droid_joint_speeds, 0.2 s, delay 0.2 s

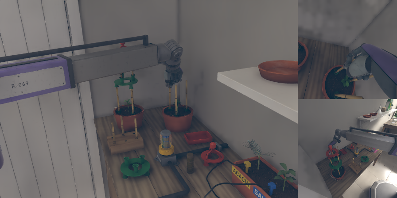R joints 13 89 316 28 -68 -46, 899 -93 193, -9 7 -99, 87 50 -4, 0, tips 25 63 97, 21 93 122, 5 34 99, -8 26 81, -18 28 71. Torso joints 686. Base. Camera -65 -865 639, 68 63 -37, 67 -74 -5

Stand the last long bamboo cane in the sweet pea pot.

[0.00, 0.00, 0.000, 0.00, 0.00, 0.00, 1.00, 0.018, 0.005, -0.006, 0.000, 0.000, 0.000, 0.000, 0.000, 0.000, 0.000, 0.000, 0.000, 0.000, 0.000, 0.000, 0.000, 0.000, 0.000, 0.00]
